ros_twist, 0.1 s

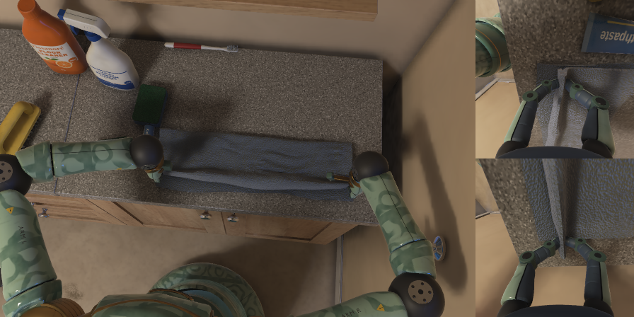R 386 -360 30, 0 0 -100, 100 2 0, 0, tips 0 4 94, 0 14 94. L 378 73 31, 0 0 -100, 100 1 0, 0, tips 0 15 95, 0 4 95. Camera 127 -135 1062, 28 3 -96, 10 -100 -1

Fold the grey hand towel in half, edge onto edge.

right_twist: {linear: {x: -0.009, y: -0.002, z: -0.021}, angular: {x: 0.00, y: 0.00, z: 0.00}}
right_gripper: {position: 0.000}
right_thumb: {thumb_x: 0.000, thumb_y: 0.000, thumb_z: 0.000}
right_index: {index_x: 0.000, index_y: 0.000, index_z: 0.000}
left_twist: {linear: {x: -0.007, y: 0.003, z: -0.029}, angular: {x: 0.00, y: 0.00, z: 0.00}}
left_gripper: {position: 0.000}
left_thumb: {thumb_x: 0.000, thumb_y: 0.000, thumb_z: 0.000}
left_index: {index_x: 0.000, index_y: 0.000, index_z: 0.000}
